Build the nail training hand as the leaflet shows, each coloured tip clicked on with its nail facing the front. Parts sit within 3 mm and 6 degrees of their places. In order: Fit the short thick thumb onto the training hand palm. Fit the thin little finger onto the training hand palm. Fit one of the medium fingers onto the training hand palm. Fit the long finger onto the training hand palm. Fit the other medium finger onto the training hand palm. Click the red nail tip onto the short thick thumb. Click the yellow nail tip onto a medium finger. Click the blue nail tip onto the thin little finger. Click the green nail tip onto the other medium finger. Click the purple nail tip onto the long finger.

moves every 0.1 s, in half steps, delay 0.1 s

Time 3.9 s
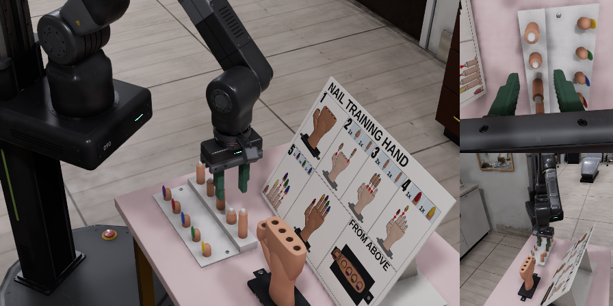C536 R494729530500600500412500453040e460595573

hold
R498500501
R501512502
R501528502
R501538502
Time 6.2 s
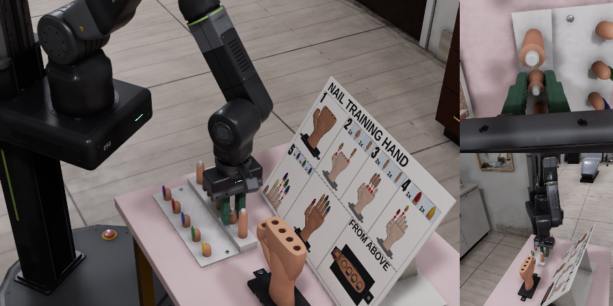C536 R494746530500600500412500453021e471606566

R499430498
R501414494
R506406485
R510406474
R519414457
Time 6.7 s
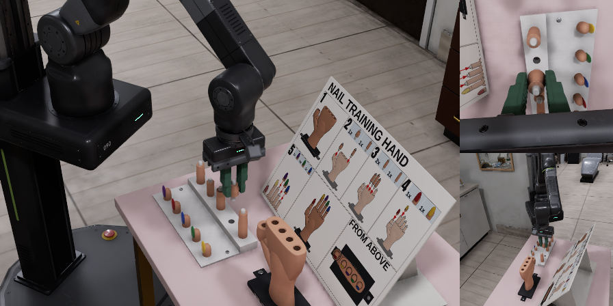C536 R495724527500600500412500453021e460595573

R526426439
R532448424
R536468416
R537484415
R534492423
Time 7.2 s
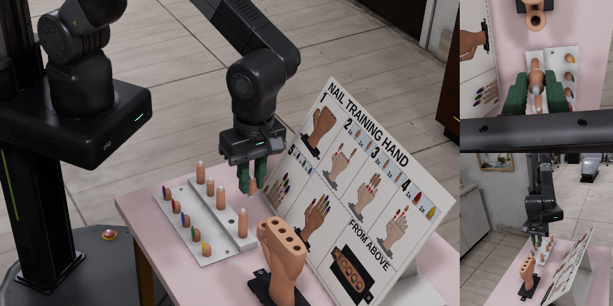C536 R504709508500600501412500453021e457595568

R522502444
R514510466
R506508485
hold
hold
